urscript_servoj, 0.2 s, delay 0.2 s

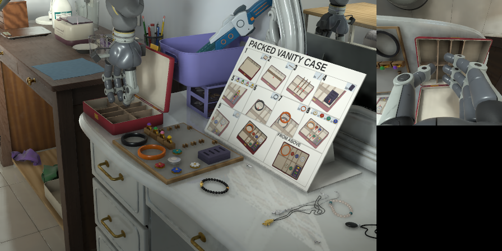R joints -14 45 28 93 -34 52 -62, 550 360 90, -1 10 -99, -12 99 10, 16, tips 0 -20 176, 30 19 179, 0 18 179, -30 20 179. Torso joints 743. Camera 101 -1038 613, 39 83 -39, 91 -42 2
servoj([-0.2398, 0.7844, 0.4917, 1.6226, -0.5990, 0.9089, -1.0822])
rq_move(229)
set_thumb([0.000, -0.020, 0.176])
set_index([0.030, 0.019, 0.179])
set_middle([0.000, 0.018, 0.179])
set_ring([-0.030, 0.020, 0.179])
set_torso([0.743])

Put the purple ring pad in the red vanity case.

rq_move(0)
set_thumb([0.000, -0.090, 0.178])
set_index([0.030, 0.122, 0.160])
set_middle([0.000, 0.090, 0.178])
set_ring([-0.030, 0.115, 0.165])
